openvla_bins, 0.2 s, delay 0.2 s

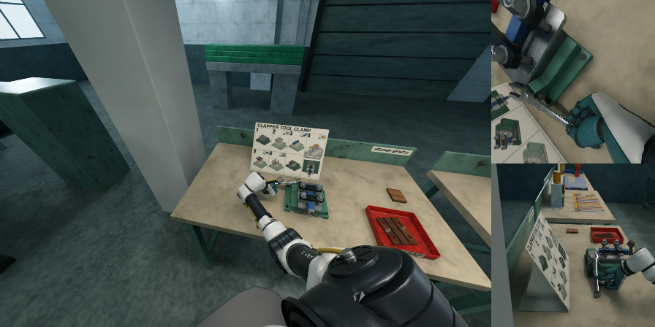R 156 113 908, 37 -32 88, 27 94 23, 0, tips 17 42 122, 23 57 124, 3 57 123, -10 40 66, -21 39 60. Base. Camera 1568, 0 -76 -65

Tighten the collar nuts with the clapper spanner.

128 124 125 128 128 128 0 128 128 128 128 128 128 128 128 128 128 128 128 128 128 128 128 128 128
